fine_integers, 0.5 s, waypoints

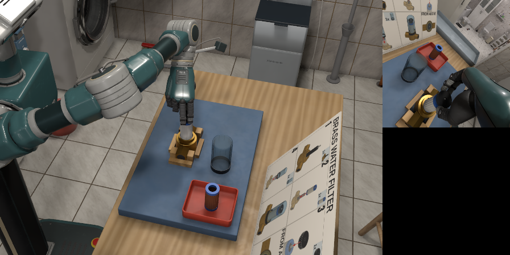R 490 92 167, 1 0 -100, 11 -99 0, 30, tips 15 24 124, 24 68 125, 6 70 125, -10 43 56, -22 42 51. Camera 628 -849 1061, -9 70 -70, 99 15 1
49008,9247,16673,31328,1740,157,3028,1514,2385,12421,2381,6847,12534,619,6979,12521,-978,4310,5587,-2193,4182,5088

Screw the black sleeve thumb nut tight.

48853,9454,16536,30312,8500,51,4330,1518,1599,12427,2307,7750,12546,638,7849,12539,-978,4210,5787,-2193,4082,5188
